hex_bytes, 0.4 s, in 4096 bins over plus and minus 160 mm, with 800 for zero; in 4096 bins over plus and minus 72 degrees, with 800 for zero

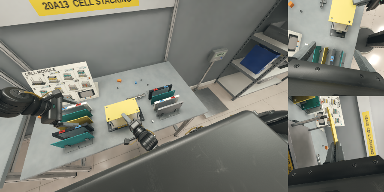R -121 573 271, -70 0 71, -1 -100 0, 3. L -339 463 232, 36 90 26, 33 14 -93, 110. Base. Camera 1602, 0 81 59, 100 0 0

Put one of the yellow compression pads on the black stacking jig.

7FB79C80C7F97FF80BFFF800800800800800800000800800800
